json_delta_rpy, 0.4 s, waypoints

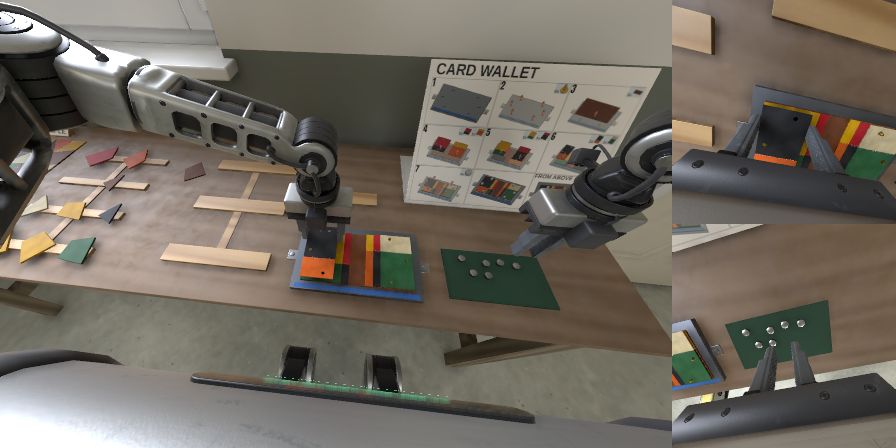R 338 -308 92, 0 0 -100, -2 -100 0, 21. L 367 59 42, 0 0 -100, -2 -100 0, 63. Base. Head 5 54. Camera 113 7 433, 59 6 -81, 10 -100 0

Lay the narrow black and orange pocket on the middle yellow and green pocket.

{"right": {"position": {"x": 0.0, "y": 0.0, "z": -0.2}}, "left": {"position": {"x": -0.1, "y": 0.1, "z": -4.5}, "rotation": {"roll": 0.6, "pitch": 0.1, "yaw": -0.3}, "grip": 0.53}, "base": {"forward": 0.0, "left": -0.1, "turn_left": 0.0}, "head": {"pan": -0.1, "tilt": -0.1}}
